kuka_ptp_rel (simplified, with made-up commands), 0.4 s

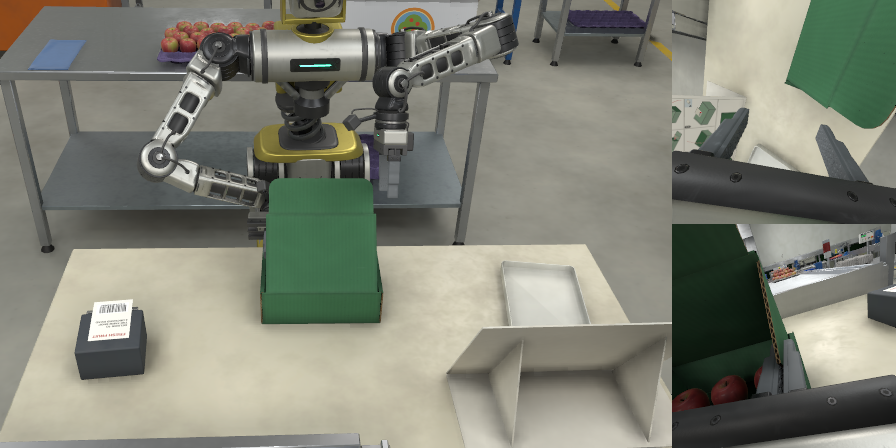R joints 50 34 -106 112 -43 -97 111, 461 -130 112, 99 -13 -2, -13 -99 -5, 2. L joints 121 32 -112 102 95 -69 -22, 503 110 289, 38 -4 -92, -93 0 -38, 79. Torso joints 417. Base. Camera 1730 -169 1062, -81 12 -57, 12 99 3

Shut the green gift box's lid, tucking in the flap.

R: PTP_REL {A1 0.04, A2 0.02, A3 0.02, A4 0.10, A5 0.02, A6 -0.04, A7 -0.08}
R: GRIP(0.4)
L: PTP_REL {A1 -2.02, A2 -15.55, A3 3.18, A4 -11.09, A5 6.86, A6 -4.12, A7 -0.29}
